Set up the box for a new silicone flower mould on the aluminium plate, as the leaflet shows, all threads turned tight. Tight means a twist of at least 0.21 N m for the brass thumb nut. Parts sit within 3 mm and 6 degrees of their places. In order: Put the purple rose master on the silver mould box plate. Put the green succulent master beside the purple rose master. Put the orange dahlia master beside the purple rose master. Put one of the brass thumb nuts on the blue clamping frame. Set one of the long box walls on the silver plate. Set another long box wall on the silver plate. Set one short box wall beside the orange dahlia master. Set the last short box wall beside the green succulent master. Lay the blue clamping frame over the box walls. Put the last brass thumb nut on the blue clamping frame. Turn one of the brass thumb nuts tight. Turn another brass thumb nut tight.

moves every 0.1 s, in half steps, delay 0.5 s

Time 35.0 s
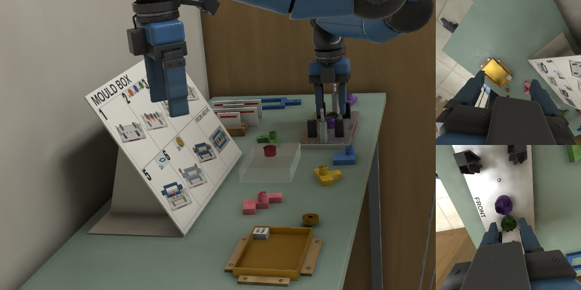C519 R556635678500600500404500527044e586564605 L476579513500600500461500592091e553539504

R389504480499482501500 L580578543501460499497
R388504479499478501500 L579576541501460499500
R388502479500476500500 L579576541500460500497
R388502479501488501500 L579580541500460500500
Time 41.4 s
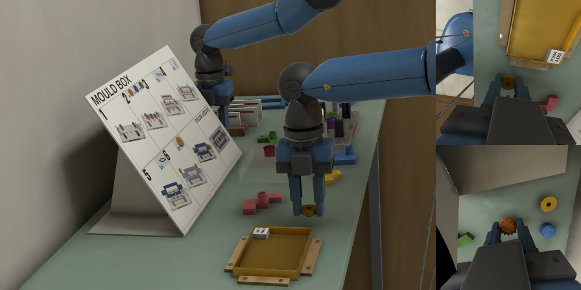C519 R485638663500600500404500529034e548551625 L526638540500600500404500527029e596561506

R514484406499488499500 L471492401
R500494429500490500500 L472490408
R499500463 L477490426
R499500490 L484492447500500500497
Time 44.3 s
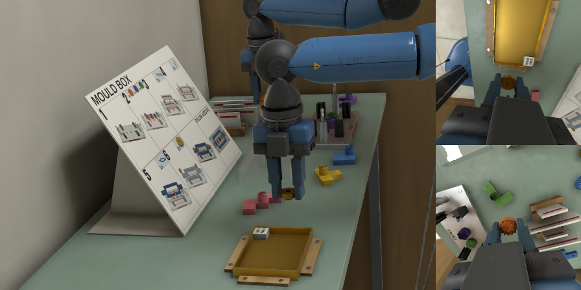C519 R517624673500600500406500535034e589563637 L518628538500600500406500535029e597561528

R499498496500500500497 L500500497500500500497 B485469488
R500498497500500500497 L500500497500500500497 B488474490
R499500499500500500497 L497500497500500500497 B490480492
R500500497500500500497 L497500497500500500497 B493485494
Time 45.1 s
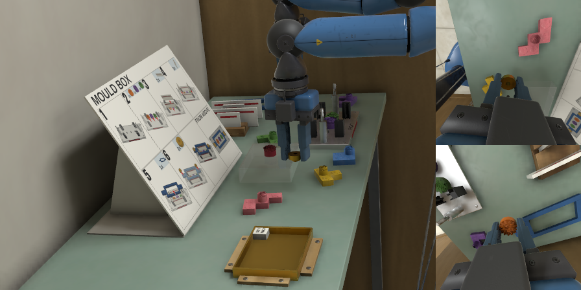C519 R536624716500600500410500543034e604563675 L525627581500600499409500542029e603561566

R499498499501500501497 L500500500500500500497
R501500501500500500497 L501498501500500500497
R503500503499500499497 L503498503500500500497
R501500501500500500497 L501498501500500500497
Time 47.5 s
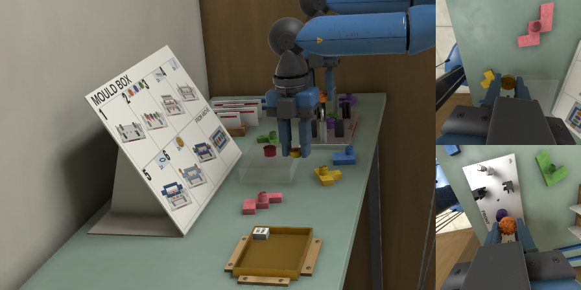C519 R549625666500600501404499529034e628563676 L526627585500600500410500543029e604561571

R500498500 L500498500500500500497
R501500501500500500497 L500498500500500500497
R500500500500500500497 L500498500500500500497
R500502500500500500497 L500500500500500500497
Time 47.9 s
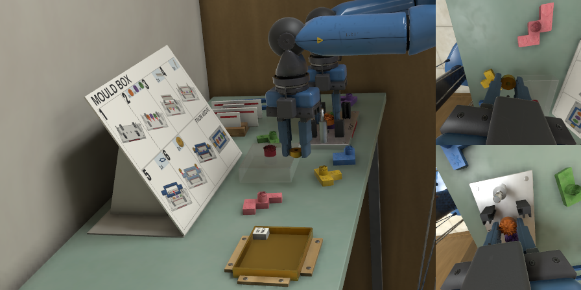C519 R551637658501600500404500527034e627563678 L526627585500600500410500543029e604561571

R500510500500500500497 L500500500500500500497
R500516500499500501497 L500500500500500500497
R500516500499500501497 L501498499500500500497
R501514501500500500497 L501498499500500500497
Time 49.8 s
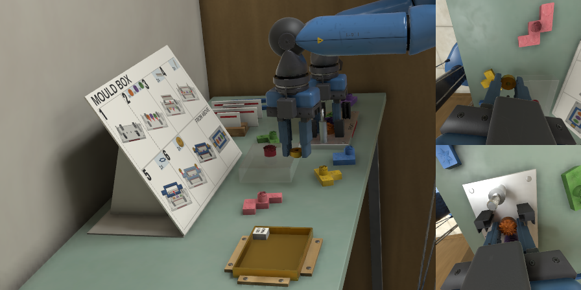C519 R550642658500600500404500527039e626563677 L526628585500600500410500543029e604561571

R500448500 L500498500500500500497
R494440505500504500497 L500498500500500500497
R475444523501520499500 L500498500500500500497
R452456545501540499500 L500500500500500500497
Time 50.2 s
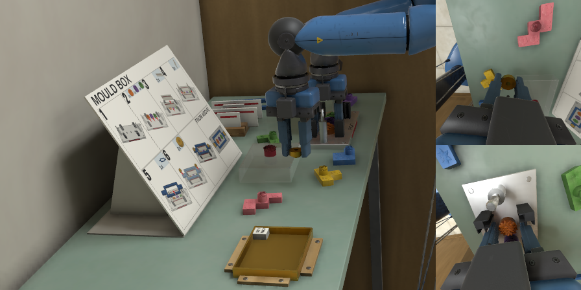C519 R550641659500600500404500527044e626563677 L526627585500600500410500543029e604561571

R431472561500554500500 L500500500500500500497
R422486572500562500497 L500500500500500500497
R419490575501566499497 L500500500500500500497
R419492575503566500497 L500500500500500500497
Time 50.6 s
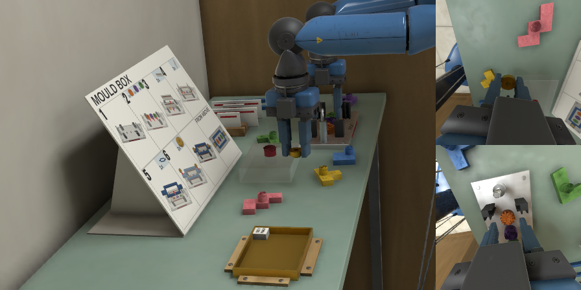C519 R550631659500600500404500528044e628563678 L526627585500600500410500543029e604561571

R421492576501566501497 L500500500500500500497
R421492576501566501497 L501498501500500500497
R419490575501566501497 L501498501500500500497
R421492573500564500497 L500500500500500500497
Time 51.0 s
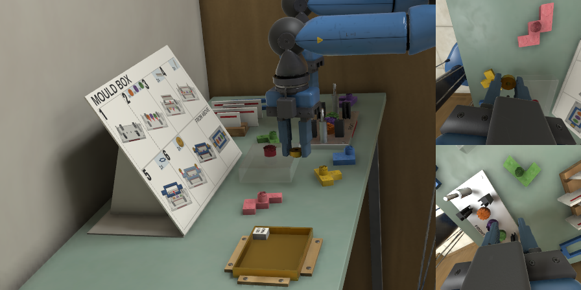C519 R536624671500600499421501562039e616564675 L526627585500600500410500543029e604561571

R421496573500564500497 L500500500500500500497
R428504567501558501496 L500498500500500500497
R451520548501542501500 L500498500500500500497
R473530527500524500500 L501500499500500500497
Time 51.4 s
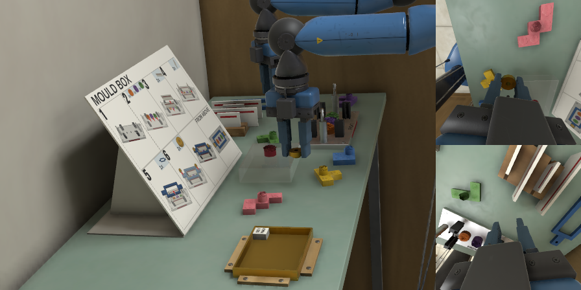C519 R518623688500600500462500592033e598562677 L526627585500600500410500543029e604561571

R490520510500510500500 L501500499500500500497
L501498499500500500497
L500498500500500500497
L500500500500500500497
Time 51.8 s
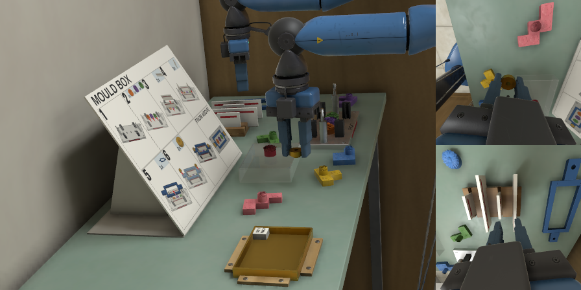C519 R501622703500600500509500600026e578555684 L526627585500600500410500543029e604561571

L500500500500500500497
L501498501500500500497
R500512500 L501498501500500500497
R501526499 L500500500500500500497
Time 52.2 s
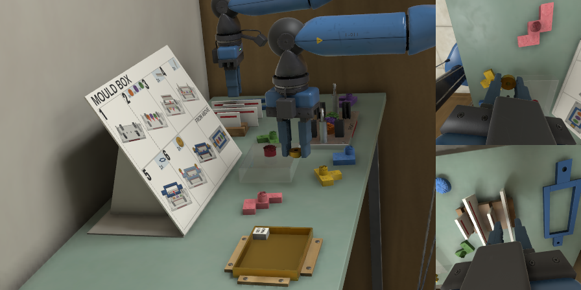C519 R497626707500600499520501598026e573552686 L526627585500600500410500543029e604561571

R501534499 L500500500500500500497
R501536499 L500498500500500500497
R501526499 L501498499500500500497
R500510500 L501500499500500500497
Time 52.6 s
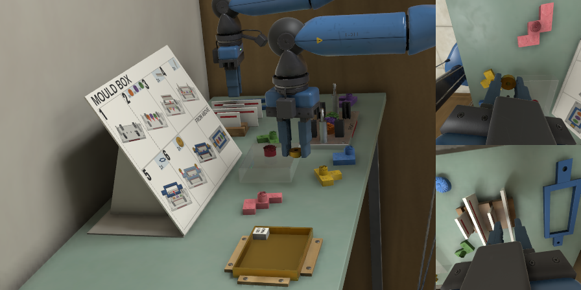C519 R497626707500600500520500598026e573553686 L526627585500600500410500543029e604561571

L500500500500500500497
R500498500501500501474 L500498500501500501497
L500498500501500501497
L501500499500500500497
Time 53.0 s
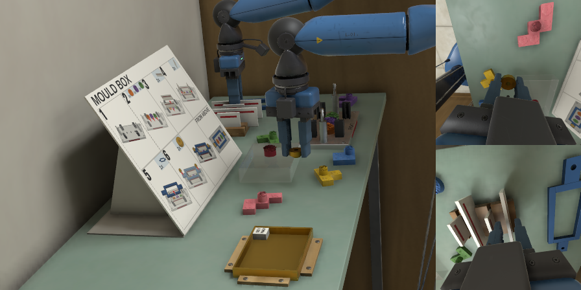C519 R497633707500600500520500598026e571552687 L526627585500600500410500543029e604561571

L500500500500500500497
L500498500500500500497
L500498500500500500497
L500500500500500500497
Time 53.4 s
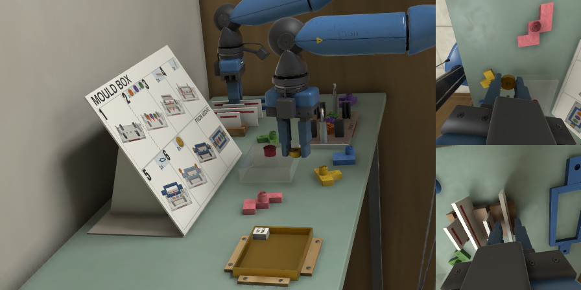C519 R497635707500600500520500598026e571551687 L526627585500600500410500543029e604561571

L501500501500500500497
L501498501500500500497
L500498500500500500497
L500500500500500500497
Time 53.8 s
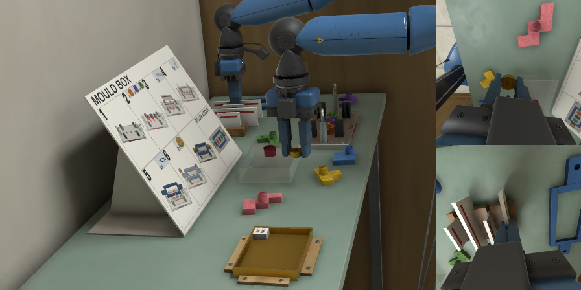C519 R497635707499600500520500598005e571552687 L526627585500600501410500543029e604562571

L500500500500500500497
R500482500 L500500500500500500497
R500456500 L500498500500500500497
R509430495500494500500 L501498499500500500497
R522414485500484497500 L501498499500500500497
R545426464500464497500 L501498499500500500497
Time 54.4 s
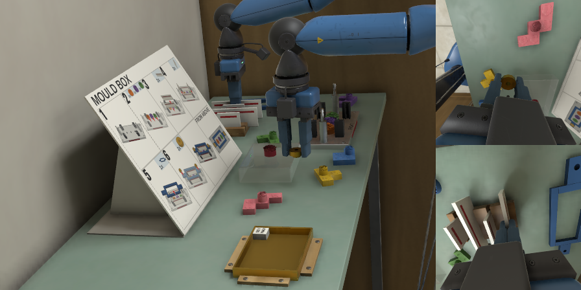C519 R497635707499600500520500598005e571552687 L526627585500600501410500543029e604562571

R575454439500440500500 L500498500500500500497
R593482427500424500500 L500500500500500500497
R596496424499414499500 L503500500500500500497
R593502427499410499500 L503498500500500500497
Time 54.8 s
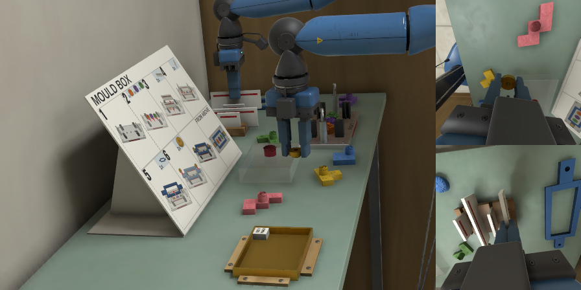C519 R498626706499600500518500598005e575554686 L526627585500600501410500543029e604562571

R590502430499408499500 L500498500500500500497
R592504429500410500500 L499500501500500500497
R593508427500412500500 L500500500500500500497
R576522441499430499500 L500498500499500501497
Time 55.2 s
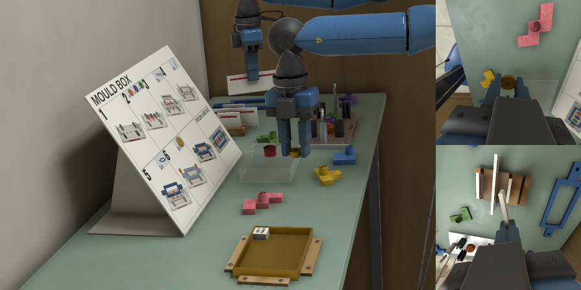C519 R512615695499600501478499598005e591560679 L526627585500600500410500543029e604561571

R548538461499454499500 L501498499499500501497
R525534480499476499500 L500500500500500500497
R509516495 L499500501500500500497
R500504500500500500500 L499500501500500500497
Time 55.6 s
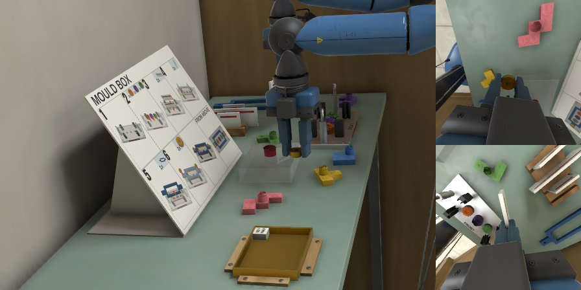C519 R533615680499600500421499561005e612564675 L526627585500600500410500543029e604561571

L500500500500500500497
R500498500 L501500499500500500497
R500502500 L501498499500500500497
R499508501 L500498500500500500497
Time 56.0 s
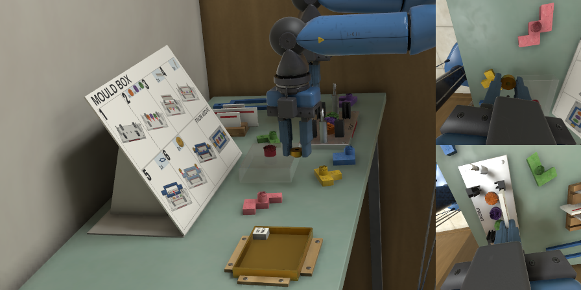C519 R545621670500600500404500527005e624563675 L526627585500600500410500543029e604562571

R499508501 L500498500500500500497
L500500500500500500497
L500500500500500500497
L500500500500500500497
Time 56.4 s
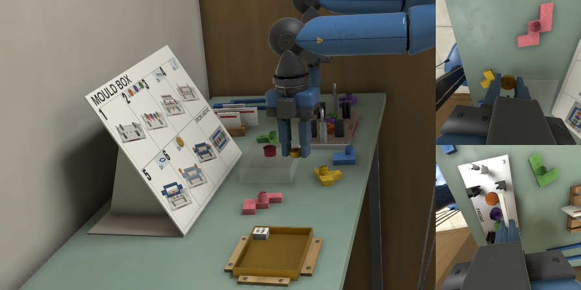C519 R545622670500600500404500527005e625563675 L526628585500600500410500543029e604562571

L500498500500500500497
R501502499 L501498501500500500497
R501510499 L501498501500500500497
R500520500 L500500500500500500497
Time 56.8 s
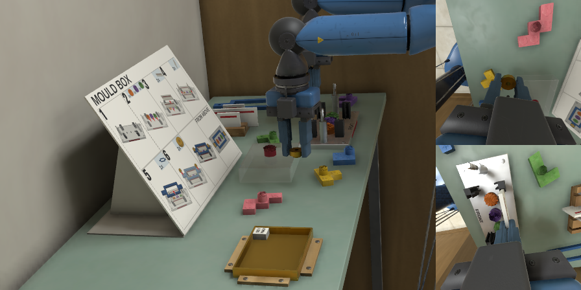C519 R545623670500600500404500527005e624563675 L526627585500600500410500543029e604562571

R500528500 L500500500500500500497
R500532500 L500500500500500500497
R500534500 L500498500500500500497
R500530500 L501498499500500500497
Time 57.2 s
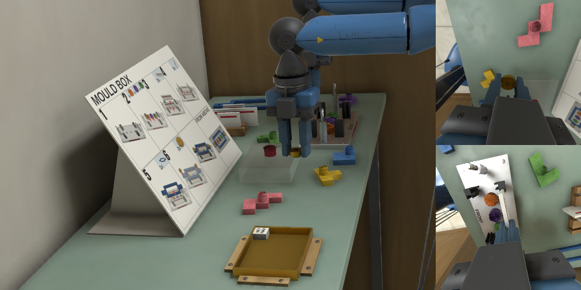C519 R545624670500600500404500527005e624563675 L526627585500600500410500543029e604561571

R500520500 L500500500500500500497
R500508500 L500500500500500500497
L500498500500500500497
L500500500500500500497
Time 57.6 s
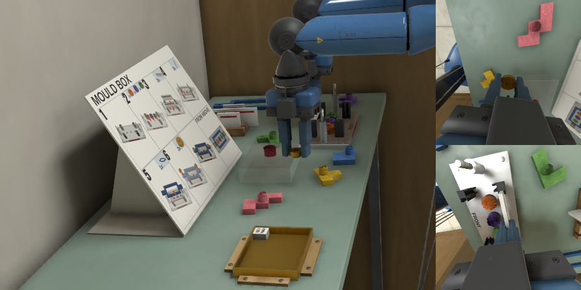C519 R545630670500600500404500527005e624563675 L526627585500600500410500543029e604561571

L500500500500500500497
R501504501500502500513 L500500500500500500497
L500500500500500500497
L500500500500500500497
R500502500 L500498500500500500497
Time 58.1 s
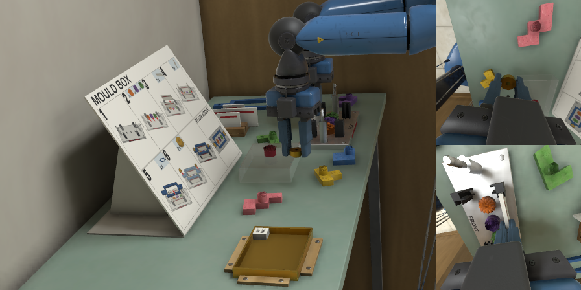C519 R545634670500600500404500527005e623563675 L526627585500600500410500543029e604561571

R500498500 L500498500500500500497
R501480499 L500498500500500500497
R500456500500500500508 L500498500500500500497
R483446508500514500500 L500498500500500500497
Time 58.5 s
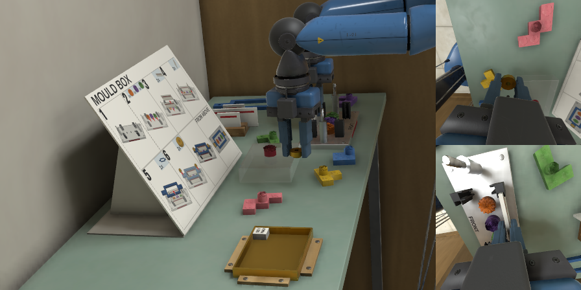C519 R545634670500600500404500528018e624563675 L526628585500600500410500543029e604561571

R458450517500536500500 L500500500500500500497
R433466524501556499500 L500500500500500500497
R415484532501570499500 L499500501500500500497
R408494536500578500500 L499500501500500500497
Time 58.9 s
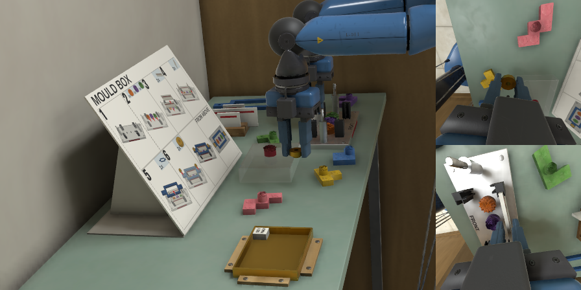C519 R545631670500600500404500528025e624563675 L526627585500600500410500543029e604562571

R408496536500578500500 L500500500500500500497
R408494536500578500500 L501500499500500500497
R410494535501578501500 L501498499500500500497
R410496535501578501500 L500498500500500500497
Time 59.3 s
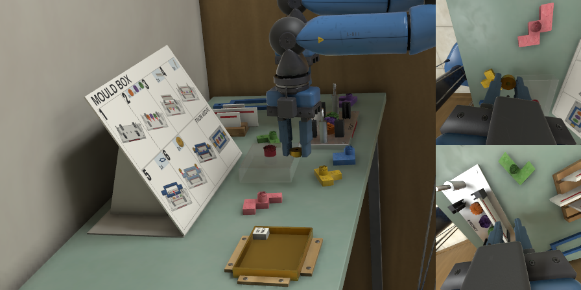C519 R534622674500600500417500556026e616564675 L526627585500600500410500543029e604561571

R410498535500578500500 L500500500500500500497
R428512528500562500500 L500500500500500500497
R454528518501540501500 L500500500500500500497
R477524508501520501500 L501498501500500500497
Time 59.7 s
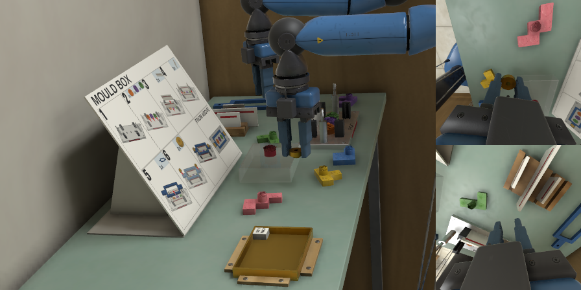C519 R513621682501600500464500593026e595562676 L526628585500600500410500543029e604562571

R494508503 L503498500500500500497
R501500499500502503500 L503498500500500500497
L501498499500500500497
R500500500500500500500 L500500500500500500497
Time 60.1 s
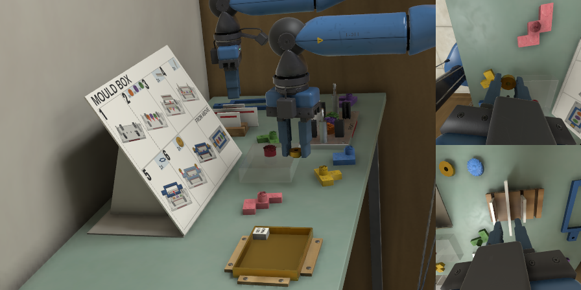C519 R496623689501600500514500599026e575555679 L526628585500600500410500543029e604561571

L499500501500500500497
L499500501500500500497
R500512500 L500498500500500500497
R501528501 L501498499500500500497
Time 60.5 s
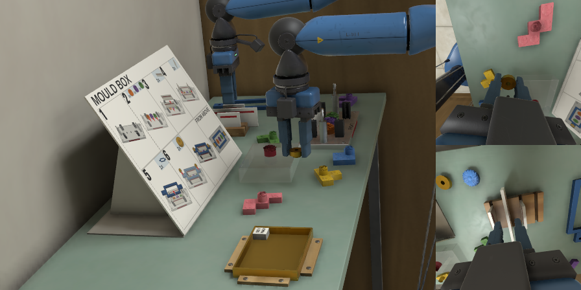C519 R494626689500600500520500598026e572553680 L526627585500600500410500543029e604562571

R503538500500498500500 L501500499500500500497
R503540500 L501500499500500500497
R500528500 L500498500500500500497
L500498500500500500497
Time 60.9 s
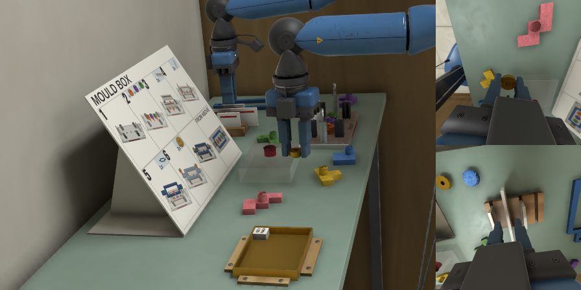C519 R494626689500600500520500598026e572553680 L526628585500600500410500543029e604561571

R500500500 L500500500500500500497
R503500500500500500474 L500500500500500500497
L501498501500500500497
R500498500 L501498501500500500497
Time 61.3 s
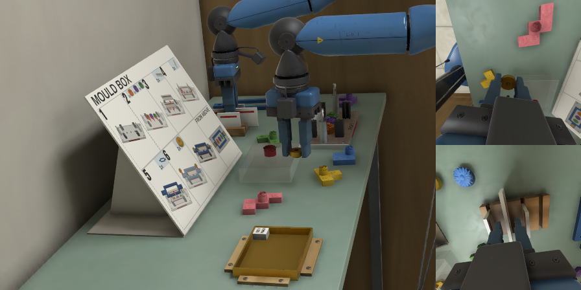C519 R494634689500600500519500598026e570552680 L526627585500600500410500543029e604561571

L500500500500500500497
L500500500500500500497
L500498500500500500497
L501498499500500500497
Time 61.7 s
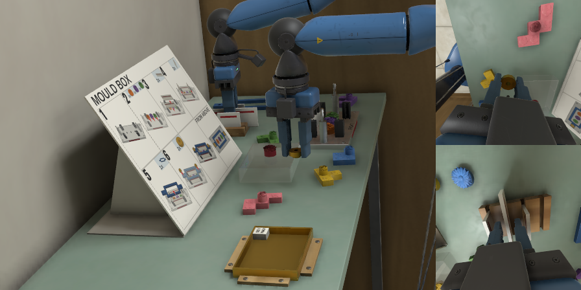C519 R494635689500600500519500598026e569551680 L526627585500600500410500543029e604561571

L501500499500500500497
L500500500500500500497
L500498500500500500497
L500498500500500500497
L500500500500500500497
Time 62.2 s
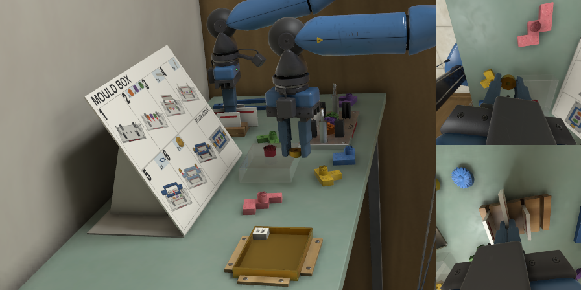C519 R494635689500600500519500598005e569551680 L526627585500600500410500543029e604561571

R500482500 L500500500500500500497
R501456499 L501500501500500500497
R512432495500496500500 L503498500500500500497
R527418491500488500500 L501498499500500500497
R557430480500472500500 L501498499501500501497
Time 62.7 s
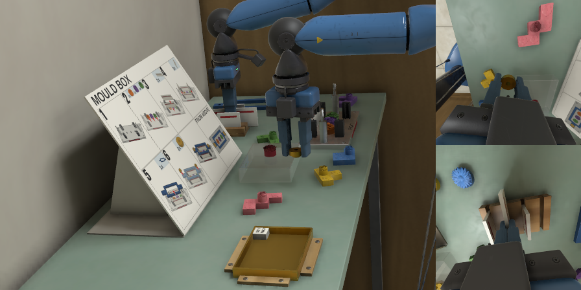C519 R494635689500600500519500598005e569551680 L526627585500600500410500543029e604561571

R589454467499456499500 L500498500501500501497
R608478460499446499500 L503500500500500500497
R612490459500440500500 L500498500500500500497
R612494459501430499500 L500498500500500500497
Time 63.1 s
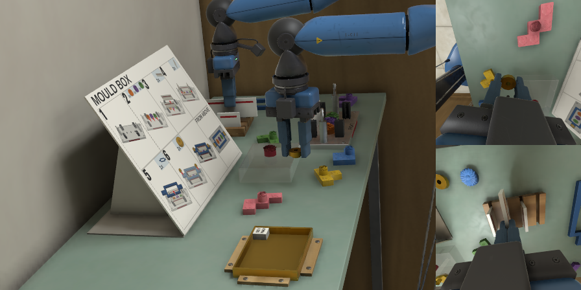C519 R495626689500600500518500598005e573553680 L526628585500600500410500543029e604561571

R610492460500422497500 L500498500500500500497
R610492460499416499500 L500500500500500500497
R610498460499416499500 L500500500500500500497
R610508460500422500500 L500498500500500500497
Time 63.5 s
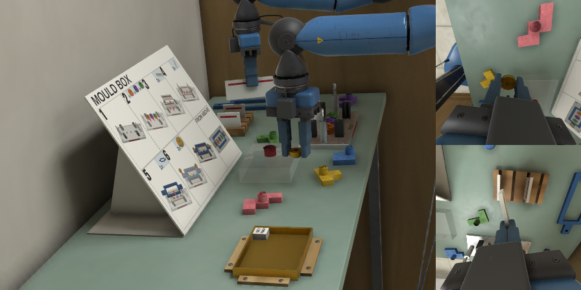C519 R512615683500600500489500599005e592561677 L526628585500600500410500543029e604562571

R608516460500428500500 L501498501500500500497
R586530469499444499500 L501500501500500500497
R553544481499466499500 L500500500500500500497
R526536490500484500500 L499500499500500500497
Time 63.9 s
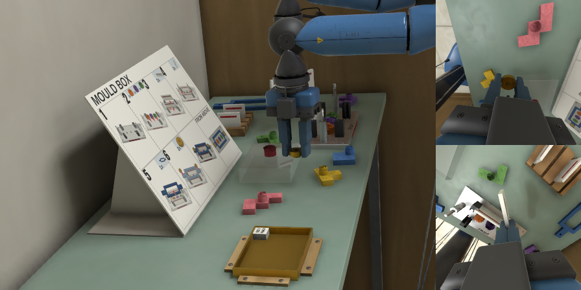C519 R536613675500600500436500577005e616564675 L526627585500600500410500543029e604561571

R509514497500494500500 L499500499500500500497
R500502500 L500500500500500500497
L500498500500500500497
L500498500500500500497
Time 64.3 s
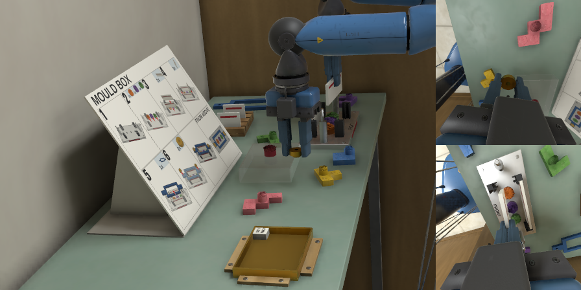C519 R558617667500600500406500534005e637561678 L526627585500600500410500543029e604561571

R500502500 L500498500500500500497
R499508501 L501500501500500500497
R499510501 L500500500500500500497
L500500500500500500497
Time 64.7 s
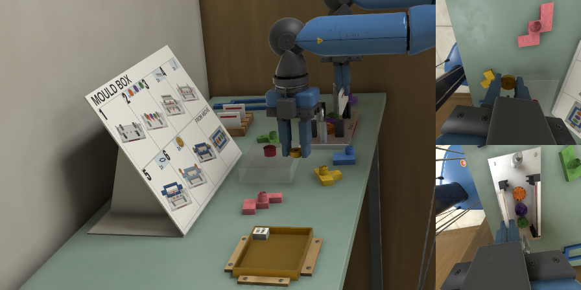C519 R562622666500600500404500527005e641560679 L526628585500600500410500543029e604562571

L500500500500500500497
L501498499500500500497
L501498499500500500497
R501502499 L500500500500500500497
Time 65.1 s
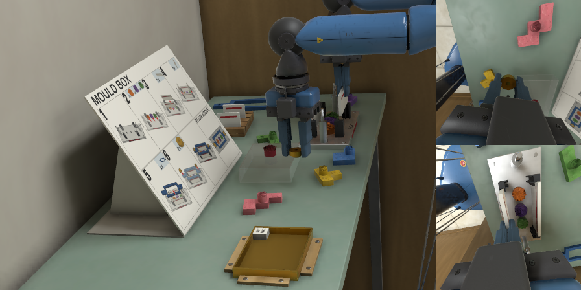C519 R561623666500600500404500527005e640560679 L526627585500600500410500543029e604561571

R503508500 L500500500500500500497
R501518501 L500498500500500500497
R500528500 L501498501500500500497
R500534500 L501500501500500500497
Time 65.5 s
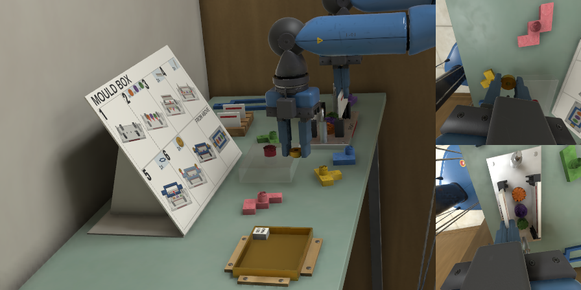C519 R561623666500600500404500527005e640560679 L526627585500600500410500543029e604561571

R500536500 L500500500500500500497
R500530500 L500500500500500500497
R500518500 L500498500500500500497
R500508500 L500498500500500500497
